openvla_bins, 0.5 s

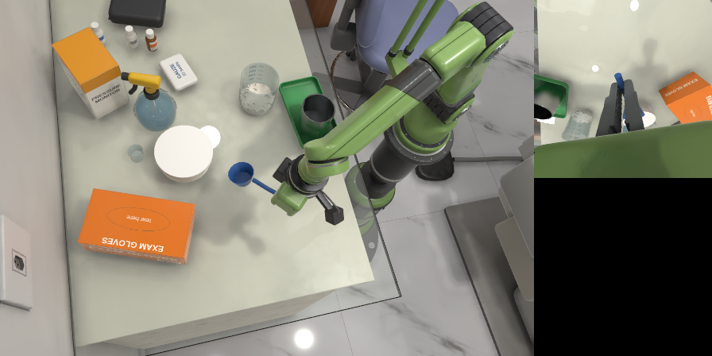R 31 41 872, -23 31 92, -54 75 -38, 7. Camera 927, 11 -38 -92

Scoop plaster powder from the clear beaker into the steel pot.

129 56 114 87 182 140 0
